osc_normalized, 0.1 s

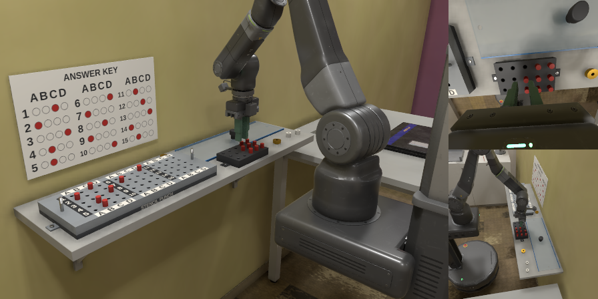R 481 -148 75, 0 0 -100, -1 -100 0, 22. Base. Camera -270 814 498, 61 -71 -36, -76 -65 1

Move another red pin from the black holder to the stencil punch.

[-0.002, -0.011, -0.011, 0.000, 0.000, 0.000, 0.61, 0.000, 0.000, 0.000]
